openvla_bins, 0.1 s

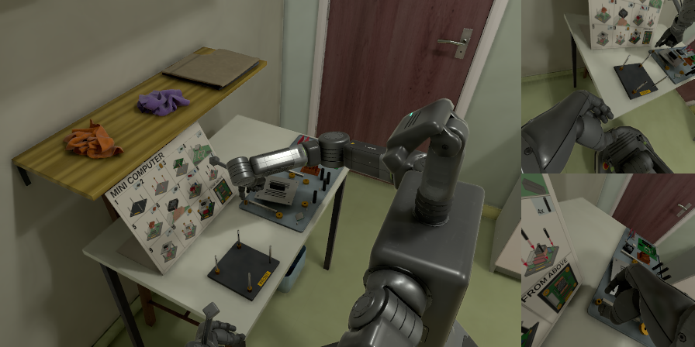R -51 68 1384, -14 72 69, 46 -57 68, 11, tips 15 28 124, 15 65 126, 7 43 74, -10 40 66, -21 39 60. L -60 381 947, 69 25 68, 68 12 -73, 20, tips 15 -29 124, 21 -64 125, 4 -64 125, -12 -65 122, -27 -67 109. Base. Camera 990, 0 -77 -64

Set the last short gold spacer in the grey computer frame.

128 130 130 128 128 128 27 128 128 128 128 128 128 128 128 128 128 128 128 128 128 128 128 128 128 128 128 128 52 128 128 128 128 128 128 128 128 128 128 128 128 128 128 128 128 128 128
